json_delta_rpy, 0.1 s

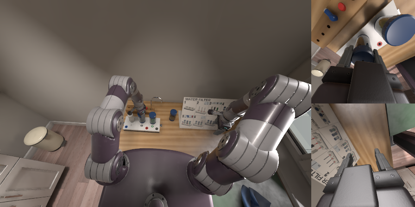R 329 -366 280, 0 0 -100, -98 22 0, 68. L 468 154 148, 0 -1 -100, -78 -62 0, 58. Base. Camera 17 3 938, 59 4 -81, 7 -100 0

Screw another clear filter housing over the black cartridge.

{"left": {"position": {"x": 0.7, "y": -0.1, "z": -0.2}, "rotation": {"roll": 0.1, "pitch": 0.1, "yaw": -11.3}, "grip": 0.51}}
